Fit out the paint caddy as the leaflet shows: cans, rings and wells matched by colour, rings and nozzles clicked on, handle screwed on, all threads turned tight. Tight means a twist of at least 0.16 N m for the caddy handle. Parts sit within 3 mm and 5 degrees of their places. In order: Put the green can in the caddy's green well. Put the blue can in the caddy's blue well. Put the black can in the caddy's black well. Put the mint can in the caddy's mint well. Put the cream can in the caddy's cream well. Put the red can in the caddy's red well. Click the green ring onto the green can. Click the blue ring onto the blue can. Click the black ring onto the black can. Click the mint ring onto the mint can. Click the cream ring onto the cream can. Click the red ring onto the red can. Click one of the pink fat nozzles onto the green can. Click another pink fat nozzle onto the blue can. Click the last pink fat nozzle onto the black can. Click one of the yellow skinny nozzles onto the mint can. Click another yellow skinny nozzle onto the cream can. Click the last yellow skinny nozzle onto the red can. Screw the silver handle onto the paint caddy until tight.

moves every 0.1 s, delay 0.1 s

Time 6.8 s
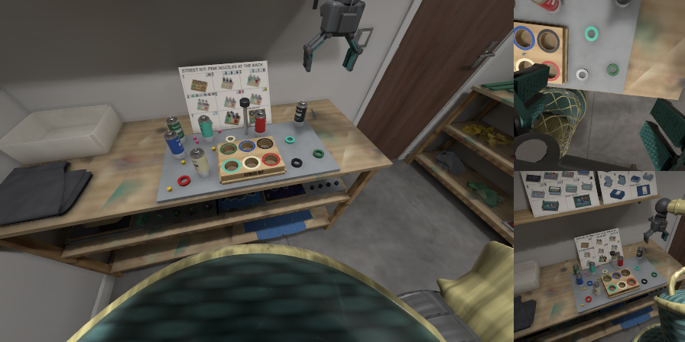C549 R555548393500600499600500503112e626480297

hold
R495497500
R488493501
R474496502
R459504503500499500500e475494516
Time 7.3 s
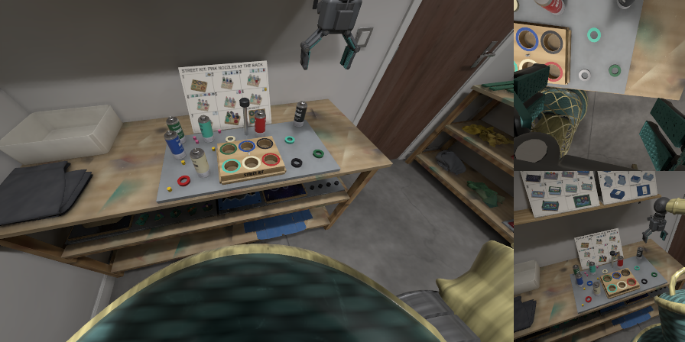C549 R549547394500600499600500503112e621478299

R450512504500498500500e470495521
R448515505500498500460e467496523
R448515505500498500460e466496522
R447515504501498501461e465498522
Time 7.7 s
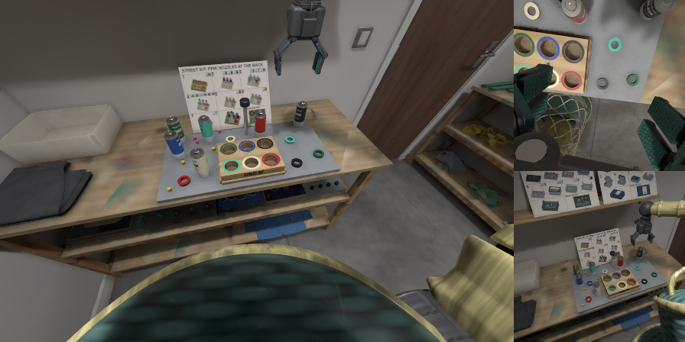C549 R527553396500600499600500506086e607476309

R447515504501497501500e464499521
R448515505e462501521
R447515505500498500500e461502522
R447515505500498501500e461504521
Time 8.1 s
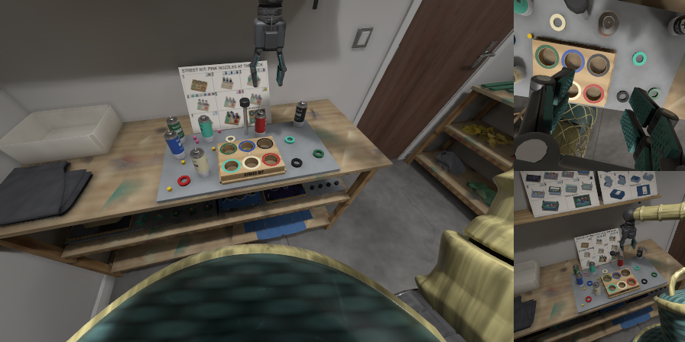C549 R505559398501600499600499509068e590476318

R447515504501498501500e461505519
R448515504501498501500e460507518
R448515505501497500500e458508518
R447515505e458510517
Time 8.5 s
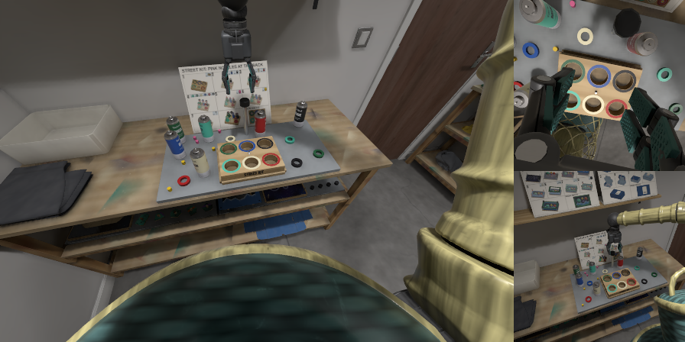C549 R482566400501600500599499512068e572479326

R447515504500498501500
R448515504500498501500
R448514505501498501500
R447515505501498501500e457517514
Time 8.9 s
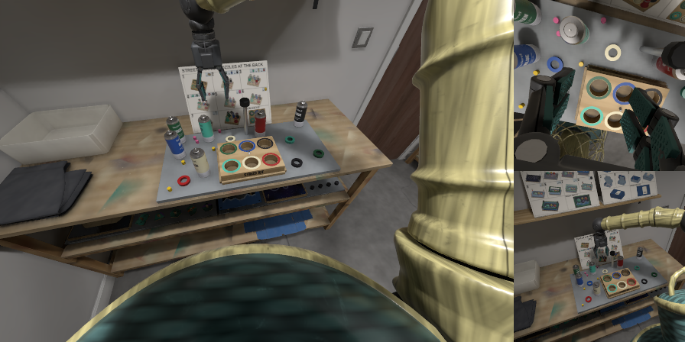C549 R459572402500600499599500515068e552484333

R447515505501498501500e457520514
R449516505501498500500e456521511
R448515505501498500500
R448515505501498501500
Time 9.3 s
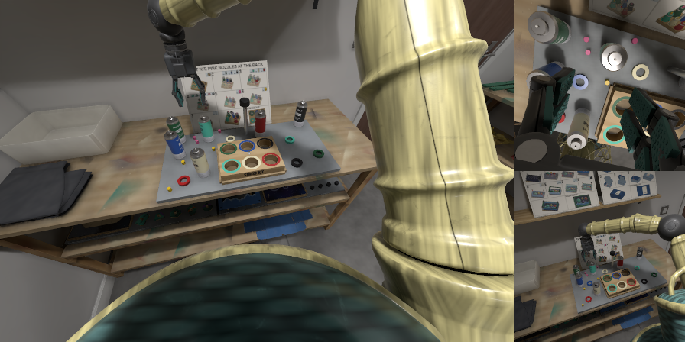C549 R436579404501600500598499518068e532494338

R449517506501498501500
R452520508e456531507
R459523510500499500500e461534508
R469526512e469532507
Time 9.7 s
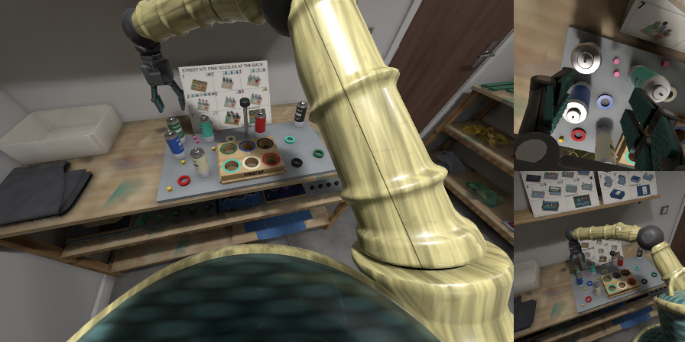C549 R416587407501600499598499521068e513507341

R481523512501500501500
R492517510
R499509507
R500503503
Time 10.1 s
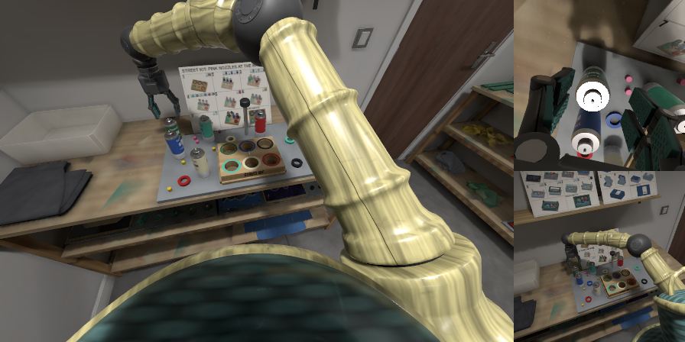C549 R410595411500600499598500521068e506515343

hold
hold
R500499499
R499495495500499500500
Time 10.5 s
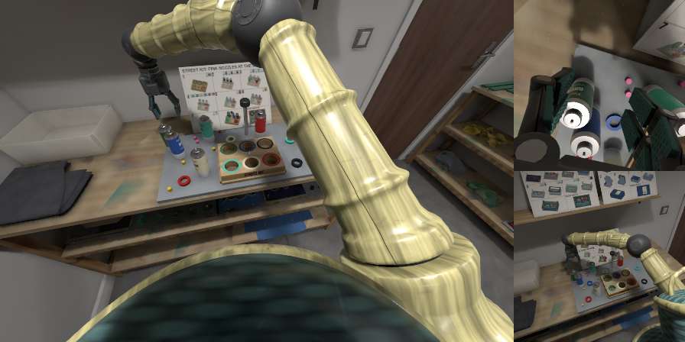C549 R410595411500600500598500521068e506515343

R497492490500495500500
R496492483500485500500
R494496477500476500500
R494500477500476500500e507495500
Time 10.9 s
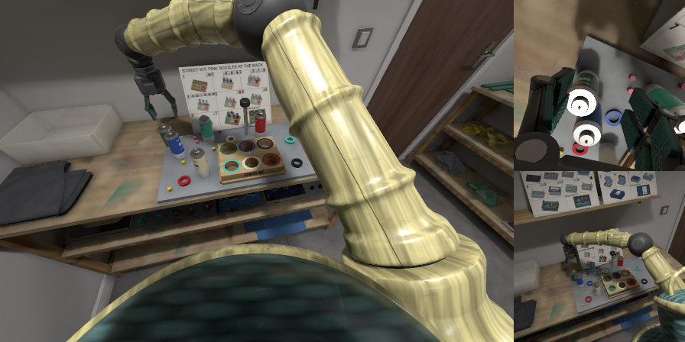C549 R408593404500600500591500541068e508511341

R495503480500481500500e506497501
R497506486500489500500e503499501
R498507492
R499505497
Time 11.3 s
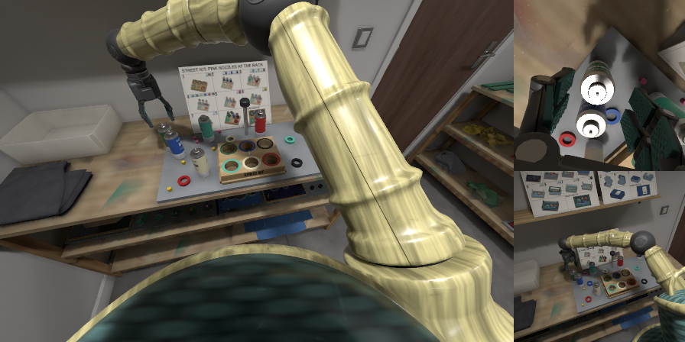C549 R407595398500600501582500557068e510510342

hold
R500500499
hold
hold
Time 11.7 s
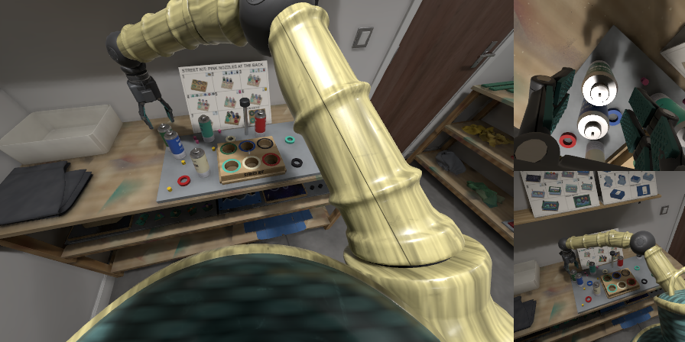C549 R406595398500600500582500557068e510510341

hold
R501509500
R501519500
R501525500
R500525500
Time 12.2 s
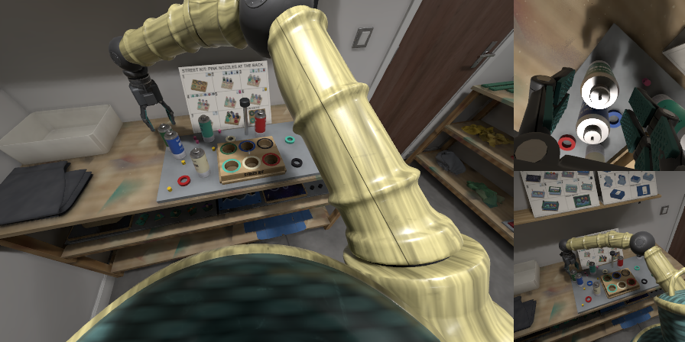C549 R407601398500600500582500557068e509513343

R500520499e499510506
R500514500
R501507500
hold
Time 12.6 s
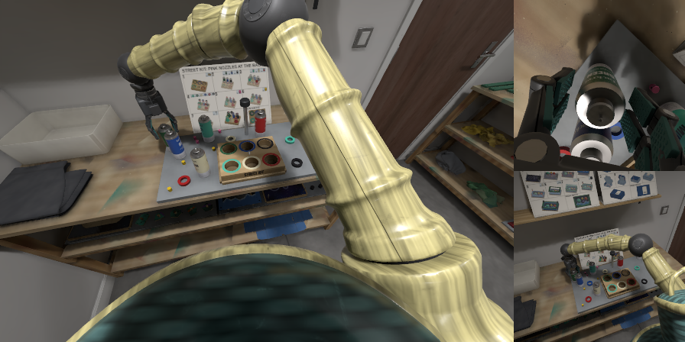C549 R407609398500600500583500556068e509516344

hold
R500500500500500500472
hold
hold
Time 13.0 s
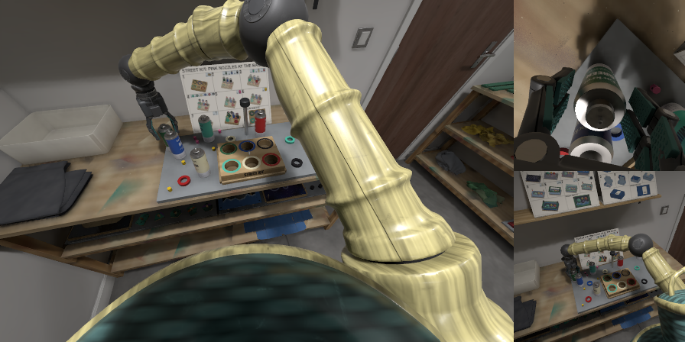C549 R407609398500600500583500556064e509516344

hold
hold
hold
R500489500
R500476500
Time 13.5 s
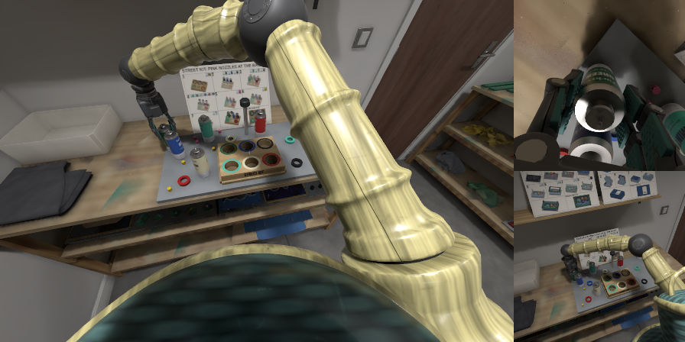C549 R407609398500600500582500557050e509515344

R500461500
R500451499e503482491
R500445499e503483492
R501445500
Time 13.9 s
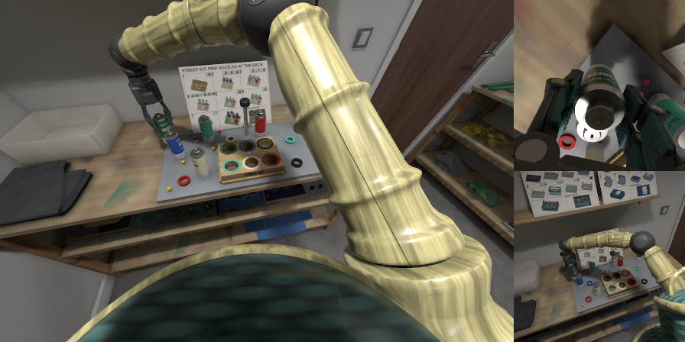C549 R407591398500600500583500557050e510508340

R507448499
R516455497500502500500
R532476494500505500500e531476495
R546498492500508500500e544477499
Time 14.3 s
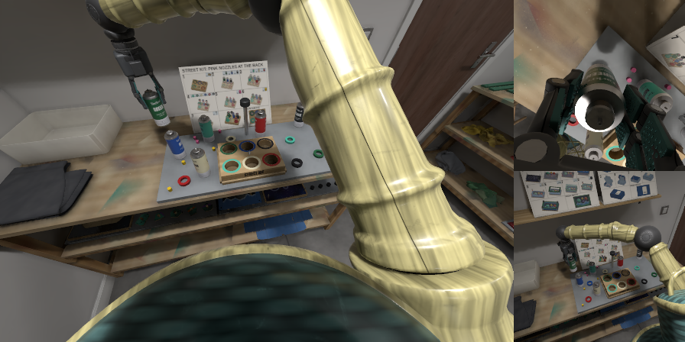C549 R412571397500600501584500555050e518498336

R552510492499510500500e548478499
R553512491499510500500e546479497
R552513490499510499500e544481495
R552513490500510499500e542484493
